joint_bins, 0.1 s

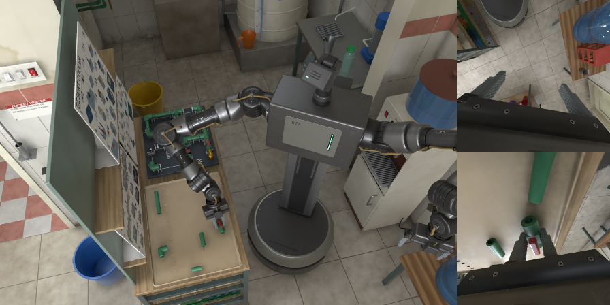R joints 71 57 -111 118 -36 -28 90, 428 -281 26, 27 26 -93, -70 71 0, 26. L joints -20 133 23 115 -68 34 138, 419 446 399, 0 0 -100, 0 100 0, 110. Torso joints 820. Camera 1038 70 1549, -53 -25 -81, -38 92 -3

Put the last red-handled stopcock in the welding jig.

131 130 129 133 123 128 132 34 128 128 128 128 128 128 128 255 128
